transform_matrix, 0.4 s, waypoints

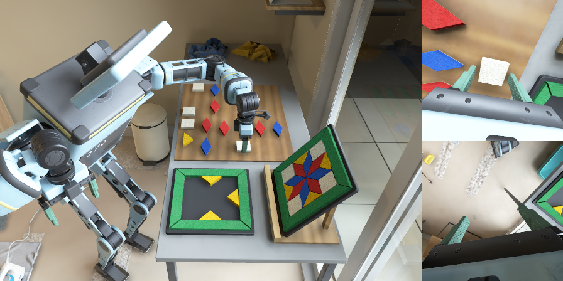R 332 -317 251, 0 0 -100, 20 98 0, 110. L 508 353 35, 0 0 -100, 50 -87 0, 71. Base. Camera 927 -615 988, -38 64 -67, 86 51 0
right matrix: -0.980 0.198 0.000 0.332 0.198 0.980 0.004 -0.317 0.001 0.003 -1.000 0.251; gripper: 0.110
left matrix: 0.867 0.499 0.000 0.508 0.499 -0.867 0.002 0.353 0.001 -0.001 -1.000 0.035; gripper: 0.071
base: 0.000 0.000 0.000

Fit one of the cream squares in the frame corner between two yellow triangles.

right matrix: -0.982 0.189 -0.001 0.332 0.189 0.982 -0.001 -0.317 0.001 -0.001 -1.000 0.251
left matrix: 0.862 0.508 0.001 0.508 0.508 -0.862 0.006 0.353 0.004 -0.005 -1.000 0.032
base: -0.001 0.000 0.000
